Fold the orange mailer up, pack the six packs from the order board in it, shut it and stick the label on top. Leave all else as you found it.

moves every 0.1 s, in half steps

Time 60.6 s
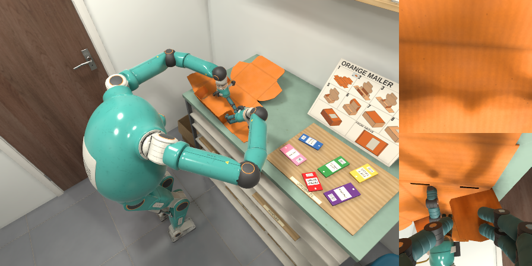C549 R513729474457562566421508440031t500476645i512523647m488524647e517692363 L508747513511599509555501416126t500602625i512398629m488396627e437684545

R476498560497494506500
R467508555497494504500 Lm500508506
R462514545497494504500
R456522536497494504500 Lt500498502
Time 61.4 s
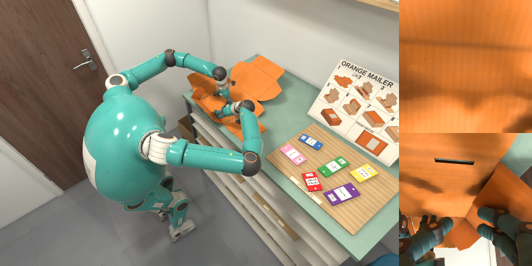C549 R499735487449562560425503434029t500476645i512523647m488522646e521698378 L508747513511599509555501416126t500603625i512398629m488397628e437684545

R498504502
hold
R514496498500502500500 Lm500509506
R535482489502504498500 Lt500497502
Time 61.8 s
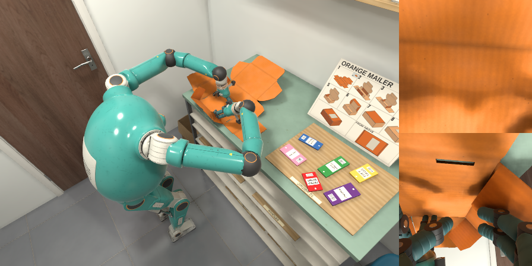C549 R500734487450562561424503435030t500476645i512523647m488523647e521698378 L508747513511599509555501416126t500603625i512398629m488397628e437684545

R557472470502506498500
R570470450503508496500
R577476441504514497500
R577484441500524502500e482468438 Lm500510507
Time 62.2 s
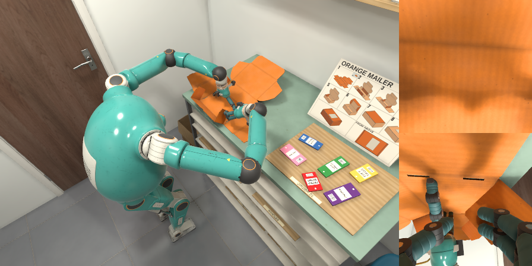C549 R515728476457561566419506442030t500476645i512523647m488523647e519694368 L508747513511599509555501416126t500602625i512398629m488397628e437684545

R573492460494534513500e486470453 Lt500497503i500497498
R571496485489544526500
R567502501488550532500 Lt500496503i500499499
R568500507486554532500 Li500502501
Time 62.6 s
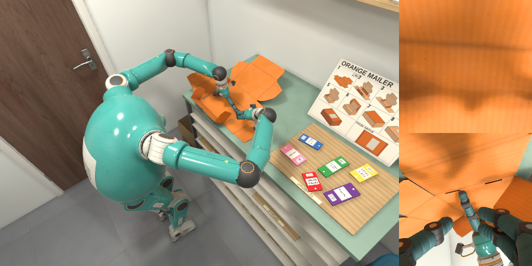C549 R528727472468560573406490467030t500476645i512523647m488523647e517689362 L508747513511599509555501416126t500603625i512395627m488397628e437684545

R553502505489542526500
R527500504496520513500 Li500501501
R508502503499506504500 Lm500511507
hold
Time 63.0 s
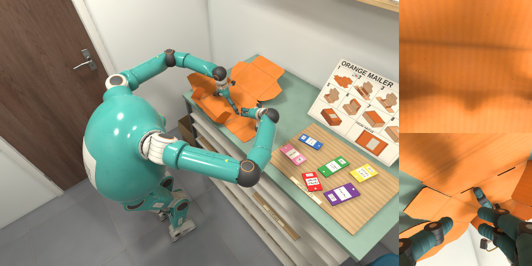C549 R535727473475560576404477487030t500476645i512523647m488523647e517688362 L508747513511599509555501416126t500602625i512397628m488397628e437684545

hold
R529502504494522513500
R555502507488544528500
R570504511486552534500 Lm500511507
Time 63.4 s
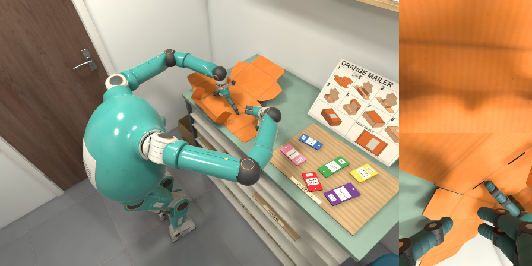C549 R542727473483562577407465508030t500476645i512523647m488523647e517686363 L508747513511599509555501416126t500602625i512397628m488397628e437684545

R571512517488550532500 Lt500495503
R567538533491536521500
R555560549494520513500
R522564560
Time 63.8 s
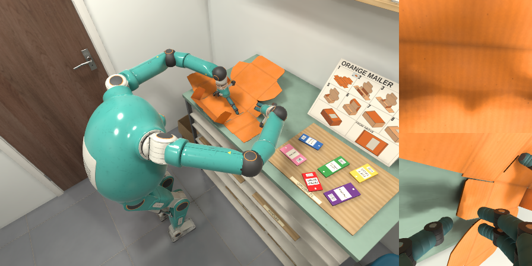C549 R555736481491564576417453531030t500476645i512523647m488523647e521689372 L508747513511599509555501416126t500602625i512397628m488397628e437684545

R488546560
R468518547 Lt500496503
R462490531
R461470511
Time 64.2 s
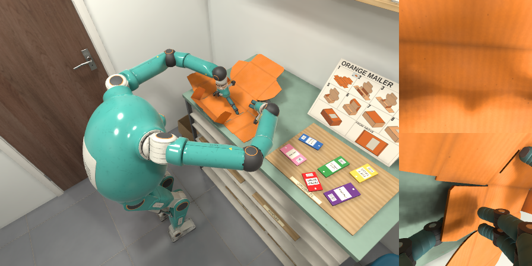C549 R549738489492564576417453531030t500476645i512523647m488523647e522691379 L508747513511599509555501416126t500602625i512397628m488397628e437684545

R460458501
R459454508
R457458524500500500500t500501500 Lm500511508
R457468540 Lt500496504
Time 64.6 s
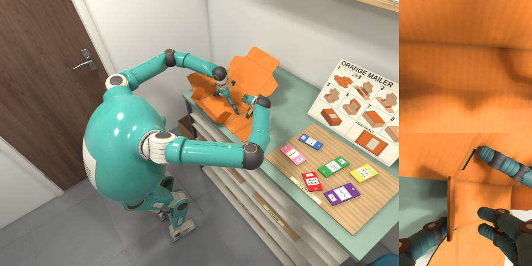C549 R538728492493564576417454531032t500474646i512523647m488523647e522684376 L508747513511599509555501416126t500602625i512397628m488397628e437684545

R460480550
R465494557t500503500 Lt500495504m500512508
R469508559
R476526560t500505500
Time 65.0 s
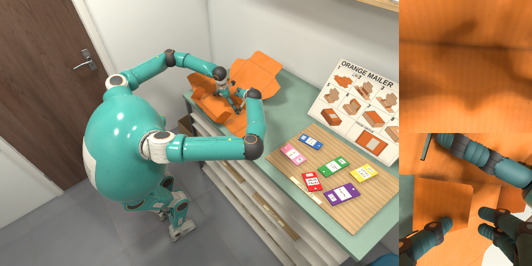C549 R531727504492564576417454531030t500476646i512524647m488523647e523682385 L508747513511599509555501416126t500602625i512397628m488397628e437684545

R487536554t500503500
R497540541
R502536528t500500499 Lm500512508
R504524514
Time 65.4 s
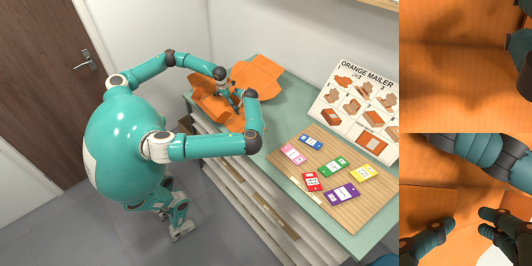C549 R529734511492564576417453531027t500479645i512524647m488523647e524687394 L508747513511599509555501416126t500602625i512397628m488397628e437684545

Rt500498500
hold
R504500499t500497501 Lt500494504
R506484483
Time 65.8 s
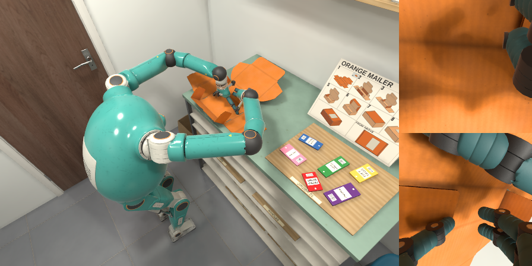C549 R530734511492564576417453531029t500478645i512524647m488523647e524687394 L508747513511599509555501416126t500602625i512397628m488397628e437684545

R509466462t500497501e499472462
R520456439t500497500
R530458423
R531472429t500500499 Lt500495504
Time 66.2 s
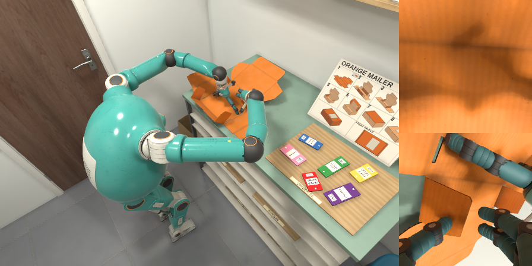C549 R533726499493564576417454531031t500475646i512524647m488523647e523682382 L508747513511599509555501416126t500602625i512397628m488397628e437684545

R527482448t500501500
R517494474
R507500493
R502504502 Lm500513508
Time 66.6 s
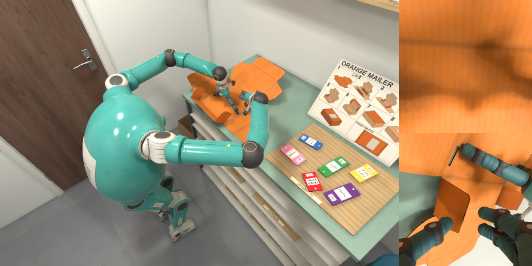C549 R536723491492564576417453531031t500476645i512524647m488523647e521681376 L508747513511599509555501416126t500602625i512397628m488397628e437684545

hold
Lt500494505
Lm500512508
R502504502
R504506501
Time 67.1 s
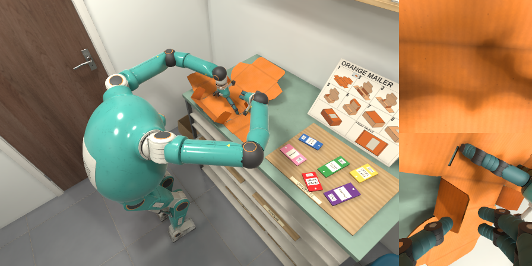C549 R536723491492564576417453531031t500476645i512524647m488523647e521681375 L508747513511599509555502416126t500603625i512397628m488398629e437684545

hold
hold
hold
R501512496499486494500t500492500i500508500m500508500 L496534503499500496500
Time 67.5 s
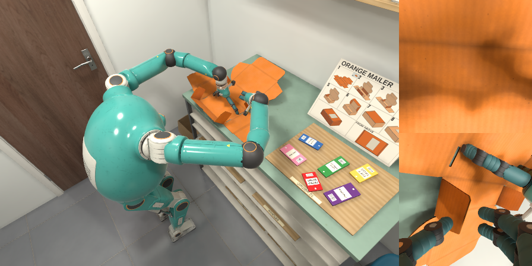C549 R536724491492564576417454530031t500476645i512524647m488523647e521681375 L508747513511599509555502416126t500603625i512397628m488398629e437684545

R500520488500470486500t500483500i500516500m500517500 L494534503501500492500
R501530480500456482500t500476500i500523500m500524500 L494534503503502490500
R499534478499448478500t500474500i500527500m500527500 L492534503503502490500t500493505
R499536476499444476500t500475500i500528500m500528500 L493536505502502488500
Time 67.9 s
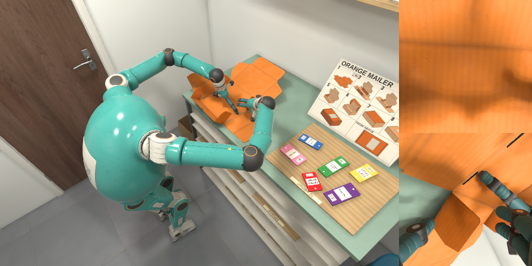C549 R536729487479567571406465505076t500453646i512545647m488545648e522687376 L508746513518598514555502416126t500602625i512397628m488398629e436683547

R499534476501444476500t500472499i500527499m500527499 L493536505502502488500
R497534476501444476500t500473495i500525495m500526495 L491536505502502488500
R497536478499444476500t500475491i500527489m500527489 L491536505502504488500
R497536478499444474500t500474484i500529484m500528484 L489536506502504488500m500511508
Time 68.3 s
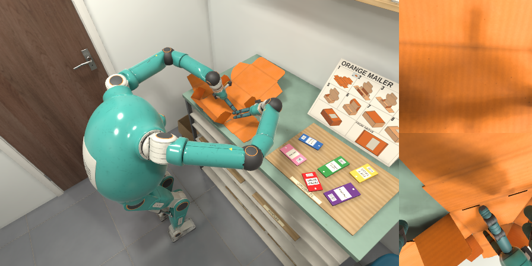C549 R534737480462573557410484460126t500417640i512582641m488583641e522692380 L508746513527594520555502416126t500602625i512397628m488398629e435683548

R497534478499446476500t500478484i500524485m500524485 L489536506502504488500e482512519
R498528482499454480500t500485488i500515490 L489536508500504488500e482512519
R498522486500466484500t500493493 L489538508499504490500
R499512494499480490500 L491538507497504494500t500493505
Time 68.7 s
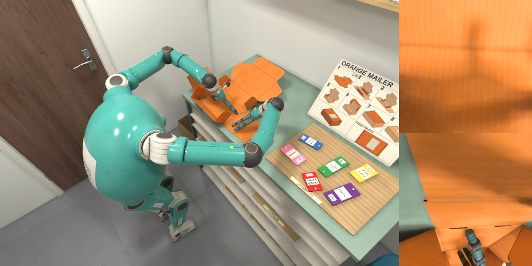C549 R533742475456578545424495435126t500398626i512602629m488602629e523694385 L508746513533591524554502416126t500602625i512397628m488398629e434681549

L491538507
hold
hold
R497508521 Lt500494505
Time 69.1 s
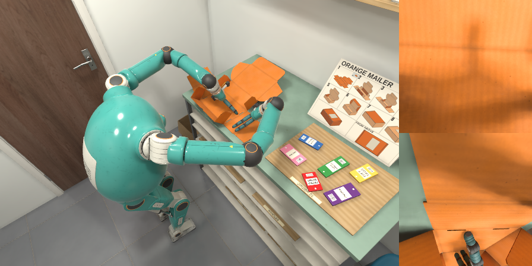C549 R533743476456579544425495434126t500398626i512602629m488602629e523694385 L508746513534591524554502416126t500602625i512397628m488398629e434681549

R493516537
R488520546
R488518546
R484510545500498498500
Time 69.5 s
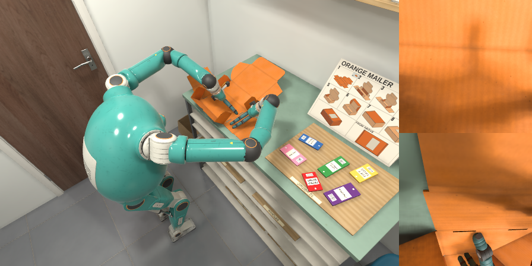C549 R531746484456579543425495434126t500398626i512602629m488602629e523696392 L508746513533591524554502416126t500602625i512397628m488398629e434681549

R479500539502496500500
R481492527509496507500 Lm500510508
R484484514516496514500
R485480506523494521500
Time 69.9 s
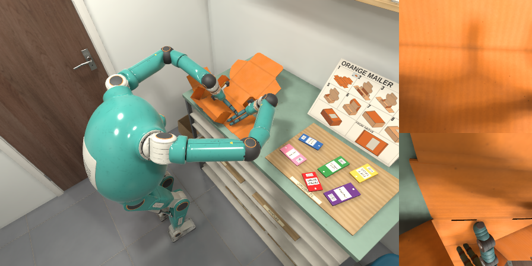C549 R527743489451572549427496432126t500398625i512603628m488602629e523698395 L508746514534591524555502416126t500601626i512397628m488397628e433682549

R486478500525492523500 Lt500494505
R483478490526490517500 Lm500512509
R478480483525486507500e495512466
R473492477524484495500e494508458 Lm500513509
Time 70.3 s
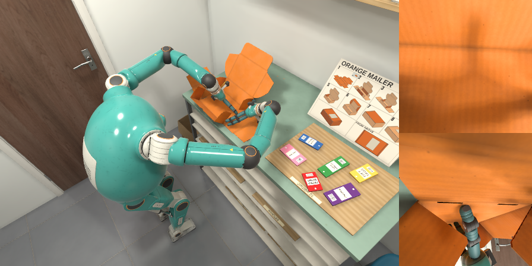C549 R523739486441558557431502427126t500398625i512603628m488602629e522702389 L508746514534591524554502416126t500601626i512397628m488397628e433682549

R473504475522488487500e491508451 Lt500495504
R470508488515504490500
R472508504508520497500 Lm500512509
R476506515502528502500 Lt500495505
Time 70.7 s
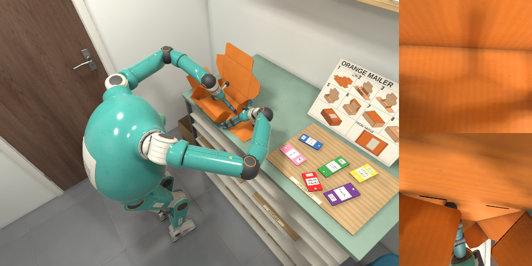C549 R517740484449555567427514433126t500398625i512603628m488602629e520703378 L507746514533591524555502416126t500602625i512397628m488397628e433681549

R483502520500528502500
R490502515498518502500
hold
R499500508500504502500m500496503 Lt500495504m500513509
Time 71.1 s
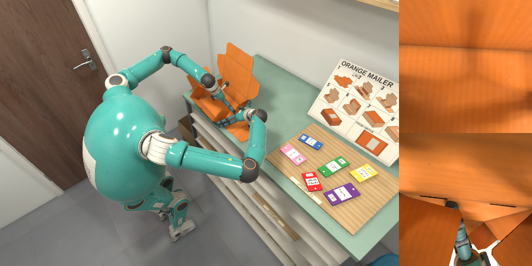C549 R515740486456555571421514440126t500398625i512603628m488606626e519703374 L507746514534591523553502415126t500602626i512397628m488397628e433681550

R499500508t500501501m500495504
Rm500494504 Lm500514510
Rm500495504
Rm500495504 Lt500495504
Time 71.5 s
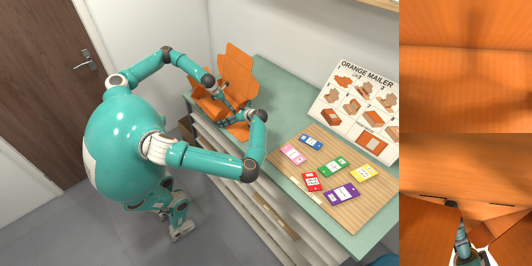C549 R515739486455554571422513439126t500398625i512603628m488604627e519703374 L507746514534591523553502415126t500602626i512397628m488397628e433681550

Lm500514510
Ri500496503m500492505
R500498512498506502500i500494504 Lt500495504
R500492512497508506500m500493505 Lm500515510
R498488514495510509500i500495503m500494504
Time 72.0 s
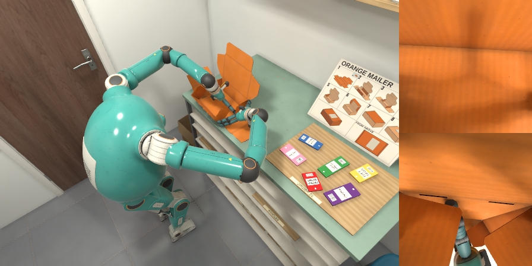C549 R515739486454554570421511439126t500398626i512597632m488600630e519702375 L507746514534591523552502415126t500602626i512397628m488397628e432681550

R498486516495510511500i500495503m500494504 Lt500495504
R498482516495510511500i500496502
R496484515495510511500i500501499m500499500 Lm500515510
R496486515t500508506i500495503m500493505
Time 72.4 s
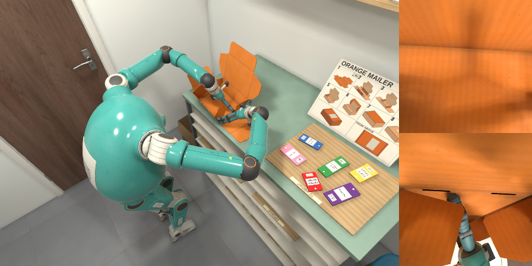C549 R515736486452554570420505441126t500398626i512593634m488599631e520701376 L507746514534591523551502414126t500602625i512397628m488397628e432681550

R498492512497508506500t500519512i500486508m500485510
Rt500528516i500477512m500476514 Lm500516511
Ri500482508m500478513
Rt500515507i500491504m500481511
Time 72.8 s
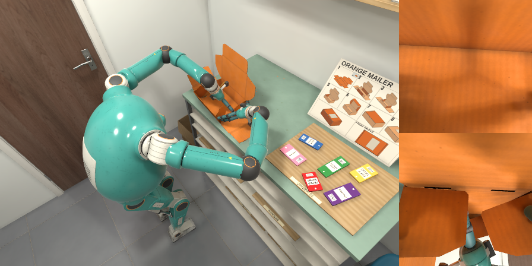C549 R515735486452553570419505441126t500418638i512575644m488596633e520701375 L506746514535591522551502414126t500602625i512397628m488397628e432681551

Rt500503501i500502499m500487508 Lt500496504
Rt500495497i500509496m500492505
Rt500489495i500513494m500496503 Lm500517511
Rt500488494i500513494m500498502
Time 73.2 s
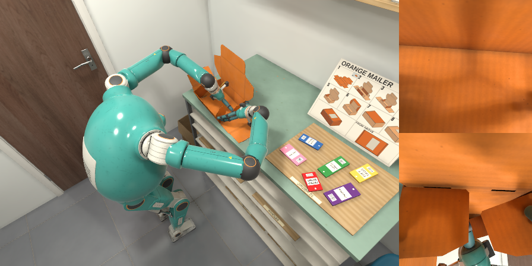C549 R515736486452554569420504441126t500414636i512580642m488597632e520701376 L507746514534591523551502414126t500603625i512397628m488397628e432681550

Rt500491495i500510495m500498502
R498496512499508504500i500505497m500496503
R499496510t500501501i500500499m500492505
Rt500507505i500494503m500488508 Lt500494505m500518512
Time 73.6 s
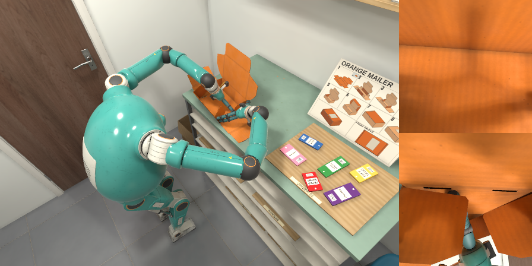C549 R515736487452553570419504441126t500405631i512589637m488600630e520701376 L507746514534591523551502414126t500603625i512397628m488397628e432681550

Rt500510506i500493504m500487509
Rt500510505i500493504m500487509
Rt500506503i500497502m500488508 Lm500519512
Rt500501501i500501500m500490507
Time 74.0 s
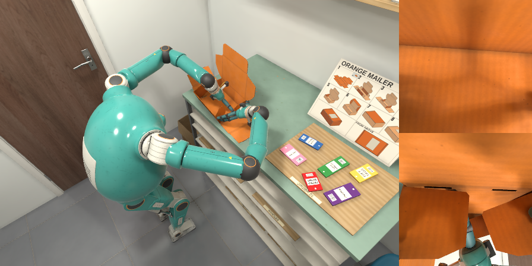C549 R515735487452553570419504441126t500413636i512582641m488598631e520701376 L507746514534591523551502414126t500603625i512397628m488397628e432681550

Rt500498499i500503498m500492505
R497500506496504503500t500497499i500504498m500493505 Lt500494505
R494502499496496503500t500494496i500510494m500497502
R495506493498490498500t500490493i500516491m500503498 Lt500493505m500520512
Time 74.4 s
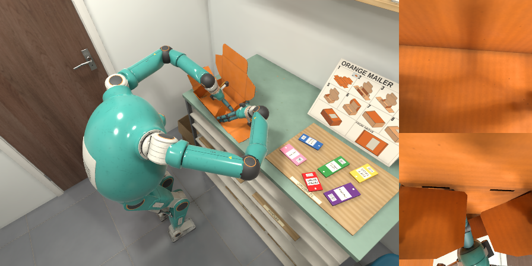C549 R515736486451554569420504440126t500409634i512585639m488597632e520701376 L507746514534591523551502414126t500603625i512397628m488397628e432681550

R496512488499488494500t500490493i500516490m500506496
R500516488503486490500t500492494i500510493m500506496
R502518488504486487500t500496496 Lm500520512
R503518492505490491500t500498498m500501499
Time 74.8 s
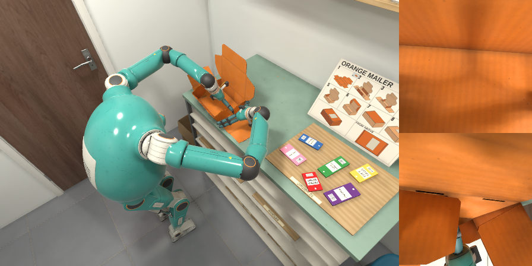C549 R513738483447556564428511432126t500397625i512602629m488602629e520702376 L507746514534591523551502414126t500602625i512397628m488397628e432681550

R503512496501496496500
Rt500498498
Lm500520513
hold
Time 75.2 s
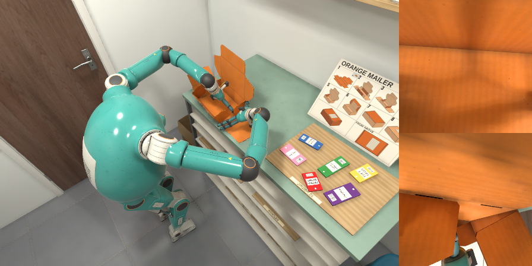C549 R513739482448556564429513431126t500398626i512602629m488602629e519703375 L507746514534591523551502414126t500602625i512397628m488397628e432681550

R499504506500506500500 Lt500493505m500521513
R491508511504516501500
R486508516504522501500
R487504520500526502500
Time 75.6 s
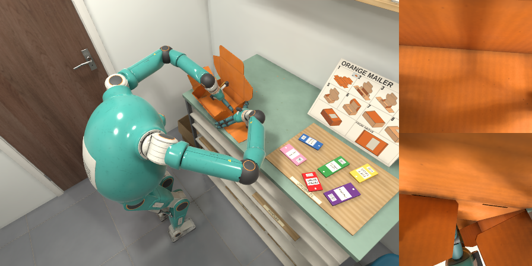C549 R512740485456555571421514440126t500398626i512602629m488602629e519703372 L507746514534591523551502414126t500602625i512397628m488397628e432681550

R490500517498520502500
Rt500499498 Lm500522513
hold
hold
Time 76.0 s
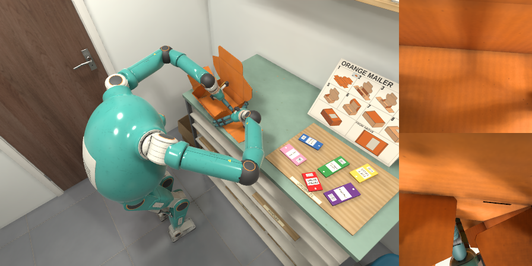C549 R511740486460555574417513445126t500399626i512602629m488603628e518701371 L507746514534591523551502414126t500602625i512397628m488397628e432681550

R499496508499502504500t500498498i500495503
R497490508497504508500t500499499
R497486510497504510500i500495503
R499484510497504510500i500494503 Lm500523513
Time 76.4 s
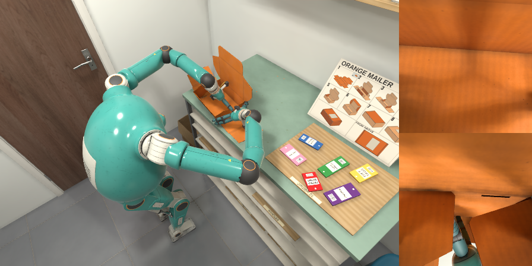C549 R510738486459554574416508447126t500399626i512597632m488603628e519701371 L507746514534591523551502414126t500602625i512397628m488397628e432681550

R499484510495504511500t500504503i500498502m500496503 Lm500523514
R499484510495504509500i500499501
Rt500505504i500499501m500496503 Lt500493506
R501494508
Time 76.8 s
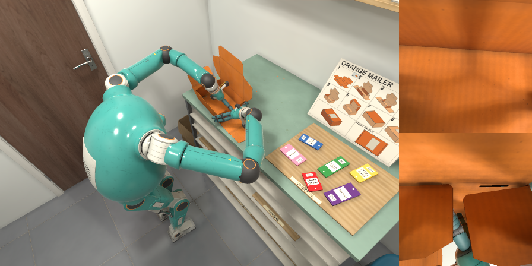C549 R510736487458553573414503449126t500400627i512594634m488600630e519700372 L507746514534591523551502414126t500602625i512397628m488397628e432681550

R501496508500500500500
hold
hold
R504498512
R508498513 Lt500492506m500523514
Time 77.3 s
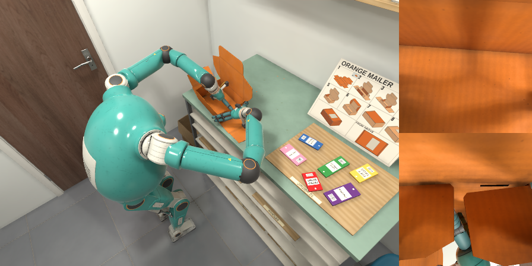C549 R511736487458553573414502449126t500401628i512593634m488600630e519700372 L507746514534591523551502414126t500603625i512397628m488397628e432681550

R508498511
hold
R501498510
hold
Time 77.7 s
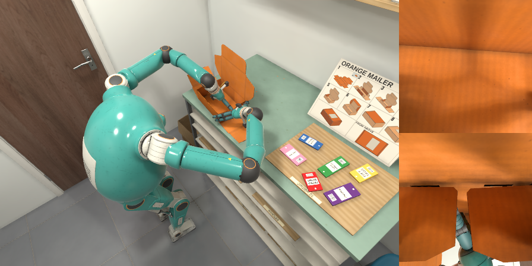C549 R511736487458553573414502449126t500401628i512593634m488600630e519700373 L507746514534591523551502414126t500602625i512397628m488397628e432681550

hold
L500526500t500491507i500505503m500518511
L500516500t500487512i500514509m500517511
L500504500t500488511m500515510
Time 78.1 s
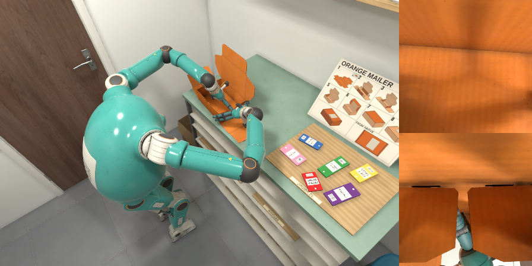C549 R512736488458553573414502449126t500401628i512593634m488600630e519700373 L506746514534591523551502414126t500602626i512403632m488398629e432681550

L498488500t500500499i500512508m500514509
Rt500503503i500498501m500497502 L492462499i500509506m500513509
L485432496i500514509m500512508
R500500500500500500500i500498501m500497502 L476412505i500513508m500510507
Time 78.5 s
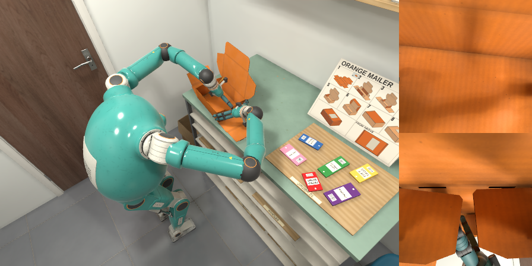C549 R511735489457553573414502448126t500403629i512593635m488599631e519700373 L505739514534591521552500415126t500600627i512415640m488411637e430676552

Rt500503502i500496502m500497502 L468408516i500513505m500514508
Rt500504503i500495503 L460414532498500500500i500514502m500514506
Rt500504503i500495503m500497502 L455426544496500501500i500511501m500514504
Rt500505504i500493504m500496503 L454444563488502498500i500512500m500510502
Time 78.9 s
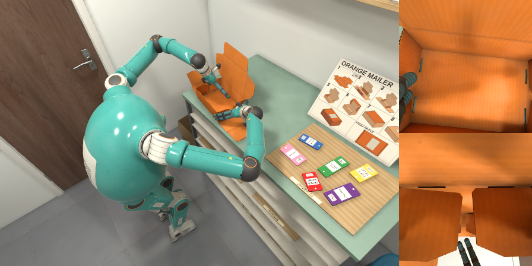C549 R511735488457553573414503448126t500405631i512591636m488597632e519700373 L497718520535591520553498415126t500601626i512434647m488428646e421667558

Rt500505504i500492504m500495503 L452464579479502495500i500511500m500513501
Rt500506504i500491504m500495503 L451484589475504493500i500511500m500513500
Rt500506504i500491505m500495503 L454492595473504492500i500511500m500512500
Rt500506504i500491505m500492505 L454496595473504492500i500511500m500511500e383512532
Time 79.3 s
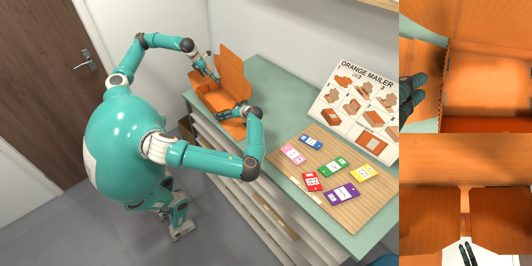C549 R511735489458553573414503448126t500408634i512587638m488592635e519700373 L486713538540591503550481415126t500601626i512447647m488443647e397668569

Rt500506503m500492504 L456496595473504492500i500511500m500512500e394508520
Rt500503503m500495503 L456496597473504492500i500512500m500512500e407504510
Rt500501502i500495503m500498501 L456496597471504492500i500512500m500512500
Rt500500501i500497502 L456496597471504492500i500512500m500512500
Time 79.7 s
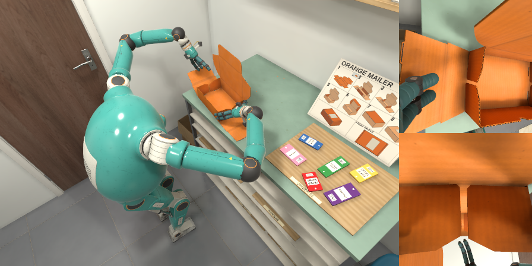C549 R511735488458553573414503448126t500409635i512585639m488587638e520700373 L478712555546588486546464419126t500601626i512459647m488455647e376669571

Rt500501500i500499500m500500499 L456502595473504492500i500511500m500512500
Rt500501500i500501500m500501499 L460518592472502488500i500505500m500512500
Rm500502499 L467540585472500484500i500505500m500505500
Ri500501499m500502499 L481566569473496479500m500505500
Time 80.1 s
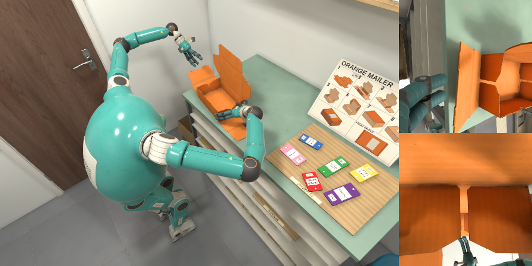C549 R511735489458553573414503449126t500408634i512587639m488589636e520700373 L468715577554577465539441430115t500601626i512470647m488469647e367674572

Rt500500501 L492582549477494477500t500491507i500510498m500508498
L498578533481494480500t500497503i500501500m500503500
Rt500501501 L501558522488494485500t500490509
Rt500502501m500500499 L502530512t500492507m500498501
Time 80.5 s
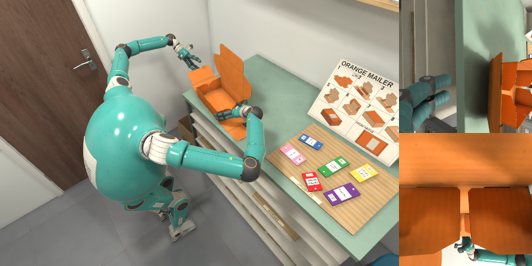C549 R512735489458553573414503449126t500406633i512587638m488591636e520700373 L467728585564564458533427440105t500597630i512475646m488474646e366684572

Ri500500501 L501510504
L500502498500500500500t500487509
L500502498t500481510
Ri500500499m500501500 Lt500475508
